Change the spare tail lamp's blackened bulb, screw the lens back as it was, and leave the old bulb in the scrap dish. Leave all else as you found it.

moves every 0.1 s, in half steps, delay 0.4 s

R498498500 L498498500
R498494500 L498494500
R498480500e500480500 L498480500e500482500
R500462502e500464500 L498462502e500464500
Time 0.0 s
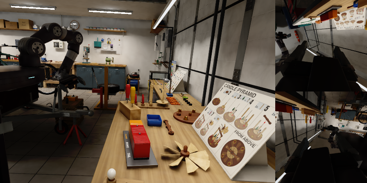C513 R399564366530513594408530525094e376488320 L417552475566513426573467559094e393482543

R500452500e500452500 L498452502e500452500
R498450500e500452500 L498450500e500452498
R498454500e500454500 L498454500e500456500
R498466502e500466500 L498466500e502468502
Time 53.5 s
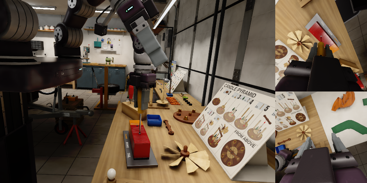C513 R515509342555583490482500402070e435411357 L506554399500600499423500564027e472440421

L498502504500386500500
L498502504500386500500
L498502504500386502500
L498502504500386502500
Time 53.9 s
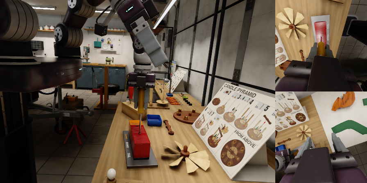C513 R515509342555583490482500402070e435411357 L506554399500600499400500492027e471440421

L498502504500386500500
Re500502500 L496502504500386500500e506496496
L498502504500384500500
L498502504500384502500
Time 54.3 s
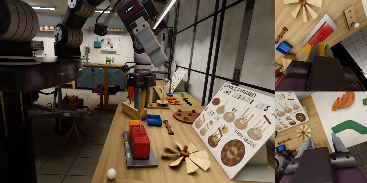C513 R515509342555583490482500402070e435411357 L507554399500600500439500421027e471440421

L498502504498386502500
L496502504498386500500
L496502504500386500500
L496502502500386500500
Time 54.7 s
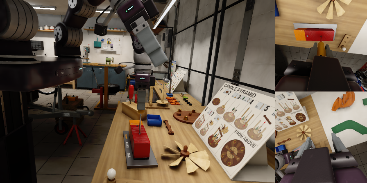C513 R515509342555583490482500402070e435411357 L507554399500600500518500402027e472440421

L496502502500386502500
L498502502500386502500
L498502504498386500500
L496502504498386500500
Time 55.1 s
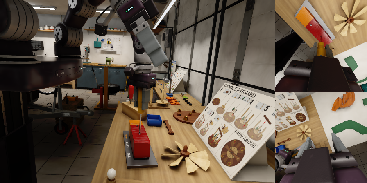C513 R515509342555583490482500402070e435411357 L506554400500600500585500447027e472440421

L496502502500386500500
L498500502500394500500
L498494502500438500500
L498490502500490500500
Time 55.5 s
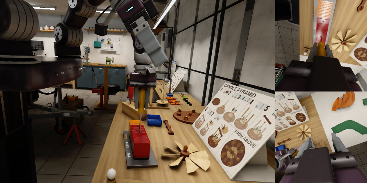C513 R515509342555583490482500402070e435411357 L506554400499600500596501527027e472440421

L498490502502548498500
L496494502502590498500
L496496502500606500500
L498498502500608500500
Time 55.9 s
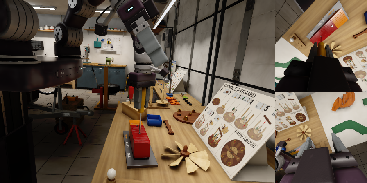C513 R515509342555583490482500402070e435411357 L507553400499600500574501567027e472439421

L500500502500610500500
L498500502500610500500
L498498502500610498500
L498496500500610498500
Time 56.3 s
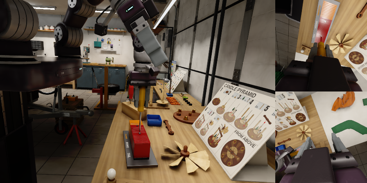C513 R515509342555583490482500402070e435411357 L506553400500600500600500501027e471439421

L498498500502610500500
L498498502502610500500
L498498502500612498500
L498498500500612498500
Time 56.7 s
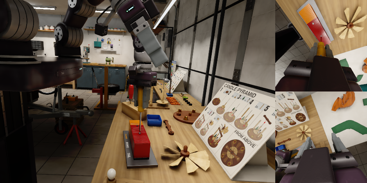C513 R515509342555583490482500402070e435411357 L507553400500600500569500428027e471439421

L498498500502610498500
L498498502502610500500
L498498502500610500500
L498498502500610500500
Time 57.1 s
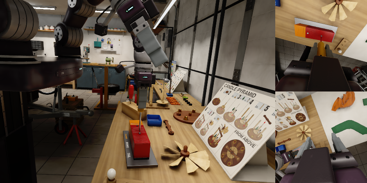C513 R515509342555583490482500402070e435411357 L506553400500600500495500400027e471439421

L498498502500610498500
L498498502502612498500
L496498502502612498500
L496498500500610498500
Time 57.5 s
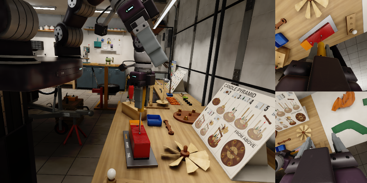C513 R515509342555583490482500402070e435411357 L506553400500600500424500435027e471439421

L498498500500610500500
L498496502502604500500
L498496502500576498500
L496500502500546498500
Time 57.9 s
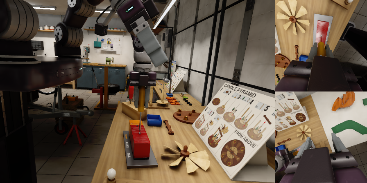C513 R515509342555583490482500402070e435411357 L506553399500600500401500512027e471439421

L498504502500534500500
L498508502500528500500
L498506502500500500500
L498504504500464500500
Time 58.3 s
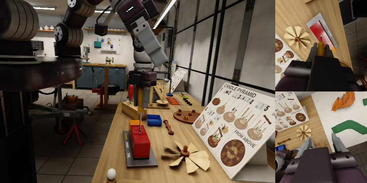C513 R515509342555583490482500402070e435411357 L506553400500600500423500564027e471439421

L498502504500426500500
L498502502500400500500
L498502502500388500500
L498502502500386502500
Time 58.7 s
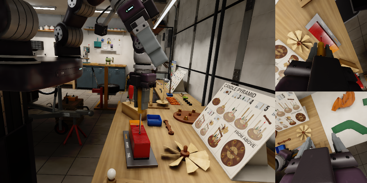C513 R515509342555583490482500402070e435411357 L506554399500600499423500564027e472440421

L500502504500384502500
L498502504500384502500
L498502504500386500500
L498502504500386500500
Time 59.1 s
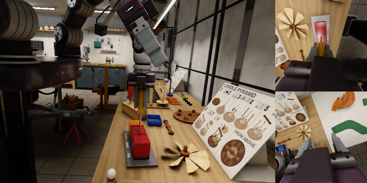C513 R515509342555583490482500402070e435411357 L506554399500600499400500503027e471440421

L498502504500384500500
L498502504500384502500
L498502504500386502500
L498502504500386500500
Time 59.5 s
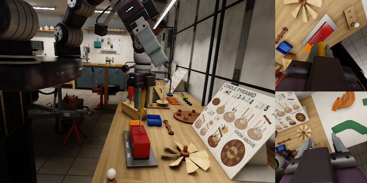C513 R515509342555583490482500402070e435411357 L506554399500600500431500428027e471440421

L496502504500384500500
L496502504500384500500
L498502504500384500500
L498502504500386502500
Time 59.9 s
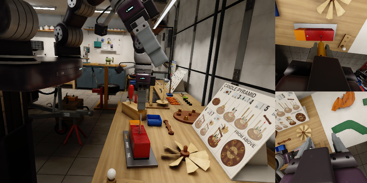C513 R515509342555583490482500402070e435411357 L507554399500600500507500400027e471440421

L498502504498386502500
L496502504500384500500
L496502502500384500500
L496502502500386500500
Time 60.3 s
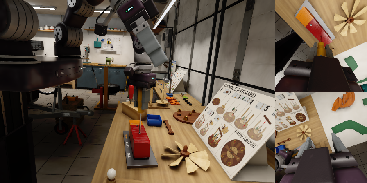C513 R515509342555583490482500402070e435411357 L507554400500600500585500447027e471440421

L498502502500386500500
L498502502500392500500
L498502502500430500500
hold
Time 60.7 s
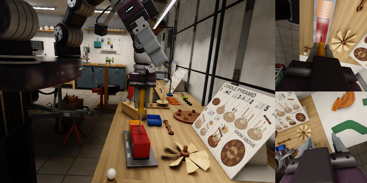C513 R515509342555583490482500402070e435411357 L506554400500600500596500527027e471440421

L498502504500494500500
hold
hold
L498494502502506500500
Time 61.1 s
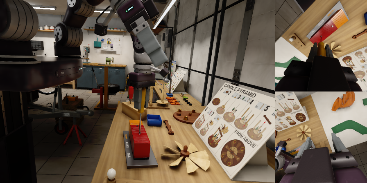C513 R515509342555583490482500402070e435411357 L506554400500600500571500571027e471440421

L498490500502518498500
L498490500500552498500
L496494502500588500500
L498496502500606500500
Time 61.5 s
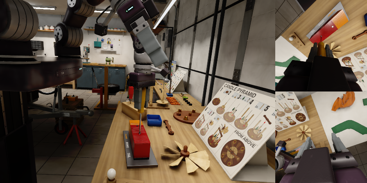C513 R515509342555583490482500402070e435411357 L506554400499600500572501570027e471440422

L498498502500610500500
L498500502502610498500
L498498502502610498500
L498498502500610500500
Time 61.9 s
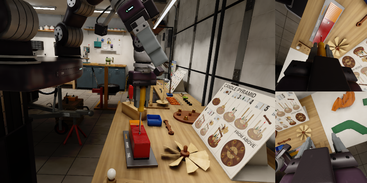C513 R515509342555583490482500402070e435411357 L506552399500600500598500521027e471439422

L498498502500610500500
L498498502500610500500
L498498500502610498500
L498498500502610498500
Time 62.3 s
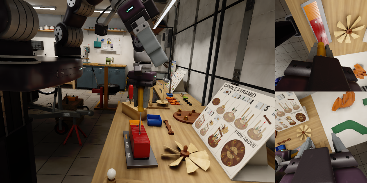C513 R515509342555583490482500402070e435411357 L506553400500600500588500452027e470439421

L498498502500612500500
L498498502500612500500
L498498502502610498500
L498498502502610498500
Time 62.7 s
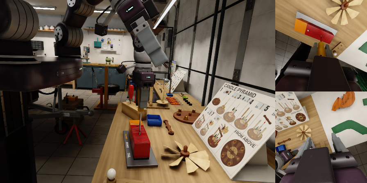C513 R515509342555583490482500402070e435411357 L506553399500600500516500401027e470440421

L496498502500610500500
L496498500500610500500
L498498500502610498500
L498498502502612498500
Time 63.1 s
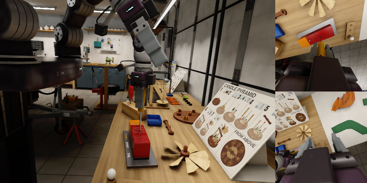C513 R515509342555583490482500402070e435411357 L507553399500600500438500421027e470440422

L498498502500610498500
L498498502500610500500
L498498502502606500500
L498498502500576498500
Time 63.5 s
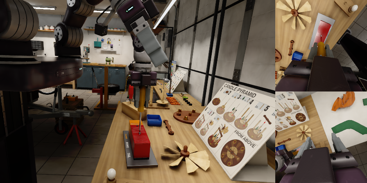C513 R515509342555583490482500402070e435411357 L506553399500600500400500491027e470440422

L498498500500546498500
L498504502500534500500
L498508502500528500500
L498506502500500500500
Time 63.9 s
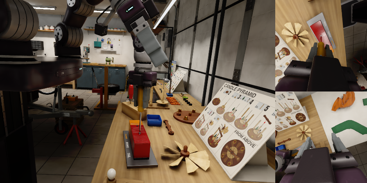C513 R515509342555583490482500402070e435411357 L506553399500600500417500555027e470440422

L498502502500464500500
L498502502500426500500
L498502502500400500500
L498502502500388500500
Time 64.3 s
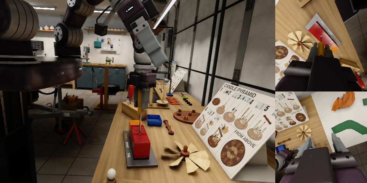C513 R515509342555583490482500402070e435411357 L506554399500600500431500572027e471440422

L498502502500384500500
L498502504498384500500
L498502504498386500500
L500500504498386502500
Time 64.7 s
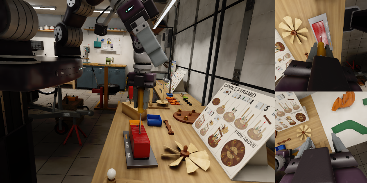C513 R515509342555583490482500402070e435411357 L506554399500600500401500513027e471441421

L498500502500384502500
L498502502500384502500
L498502502500386500500
L498500504498386500500
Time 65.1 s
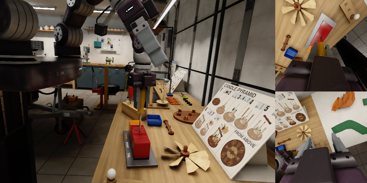C513 R515509342555583490482500402070e435411357 L506554399500600500417500444027e471440422

L496500504498386500500
L498502504500386502500
L498502502500388502500
L496502502500386500500
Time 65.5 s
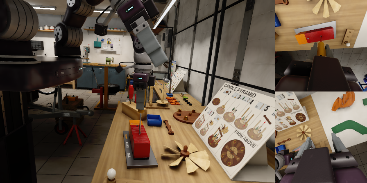C513 R515509342555583490482500402070e435411357 L506554399500600500497500400027e471441421

L496500502500386500500
L496502504498388500500
L498502504498388500500
L496502502500388500500
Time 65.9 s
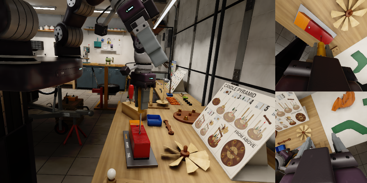C513 R515509342555583490482500402070e435411357 L507554399500600500573500431027e471441421

L498500502500386502500
L498502502498386502500
L496500502498396500500
L496494502500440500500
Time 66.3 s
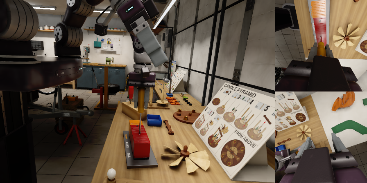C513 R515509342555583490482500402070e435411357 L506554399500600500600500508027e471441422

L498490502500494500500
L498490502502550500500
L498494502502590500500
L498496500500610500500
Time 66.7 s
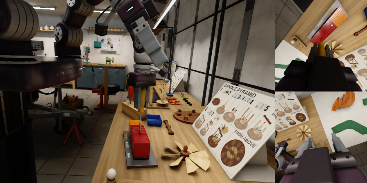C513 R515509342555583490482500402070e435411357 L506553400500600500573500569027e470440422

L498498500500612498500
L498498502500612498500
L498498502500612500500
L498498502500612500500
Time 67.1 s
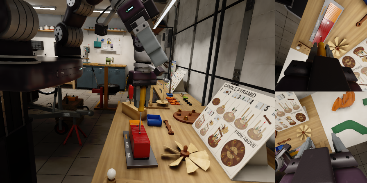C513 R515509342555583490482500402070e435411357 L506552400499600500598501520027e470440422

L498498502500614498500
L498498502502614498500
L498498502502612500500
L498498500502612500500
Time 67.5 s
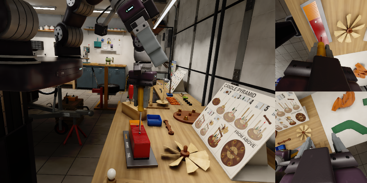C513 R515509342555583490482500402070e435411357 L506552400500600500587500450027e470440422

L498498500500612498500
L498498502500614498500
L498498502502614500500
L498498502502612500500
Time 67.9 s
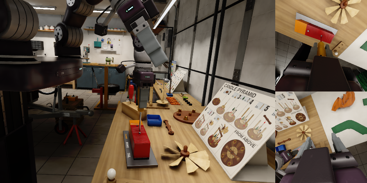C513 R515509342555583490482500402070e435411357 L506552400500600501511501401027e470440422

L498498500500612498500
L498498500500614498500
L496498502502614498500
L496498502502612500500
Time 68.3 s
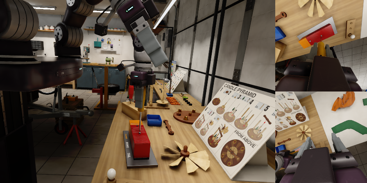C513 R515509342555583490482500402070e435411357 L506552399500600500434500425027e470440422

L498498502500612500500
L498498502500612498500
L498498502500608498500
L498498502502584498500
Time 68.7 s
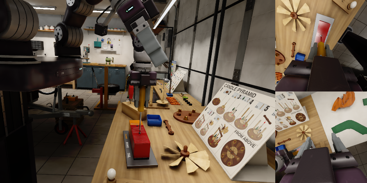C513 R515509342555583490482500402070e435411357 L506552399500600500401500489027e470440422

L498498502500552500500
L498498500500524500500
L498498502500508500500
hold
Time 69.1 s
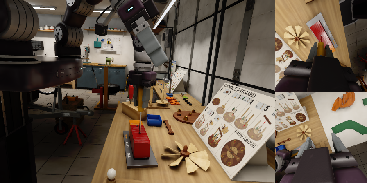C513 R515509342555583490482500402070e435411357 L506553399500600500426500567027e470440422

hold
L498502500
L498508500500496500500
L498508502500480500500
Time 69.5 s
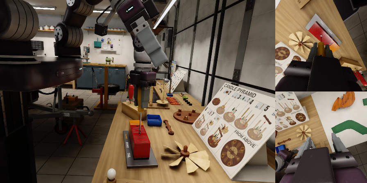C513 R515509342555583490482500402070e435411357 L506553399500600500434500575027e470440422

L498502502500456500500
L498500502498426500500
L498500502498400500500
L498500502500388500500
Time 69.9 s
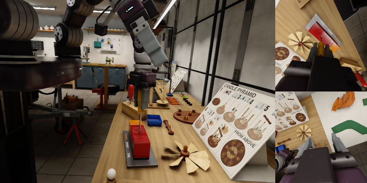C513 R515509342555583490482500402070e435411357 L506554399500600500429500571027e471441422

Re500502500 L498500502500388500500e506496496
L498500502500388500500
L498500504498388500500
L498500504498386502500
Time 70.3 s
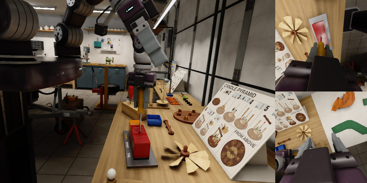C513 R515509342555583490482500402070e435411357 L506554399500600500401500512027e470441422

L498500504498386502500
L498500502500388502500
L496500502500388500500
L496500502500386500500
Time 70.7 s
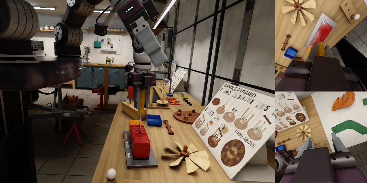C513 R515509342555583490482500402070e435412357 L506554399500600500424500435027e471440421

L496500502500386502500
L498500502498388502500
L496500504498388502500
L496500502498386500500
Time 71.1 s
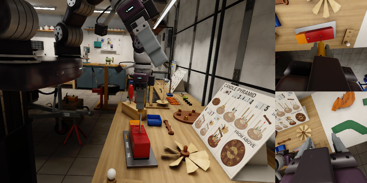C513 R515509342555583490482500402070e435412357 L506554399501600500498500400027e471440421

L496500502500386500500
L498500502500388502500
L498500502498388502500
L498500502498386502500
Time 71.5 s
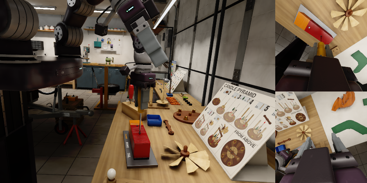C513 R515509342555583490482500402070e435412357 L506554399500600500565500424027e471440421

L496500502498386500500
L496500502498386500500
L496500500500396500500
L498494500500440502500
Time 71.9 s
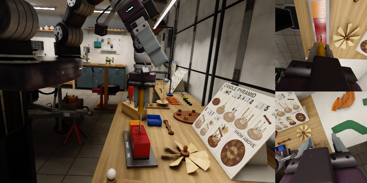C513 R515509342555583490482500402070e435412357 L506554399499600500600501507027e471440421

L498490502500492500500
L498488502500548500500
L498492502500590500500
L498496500500608500500
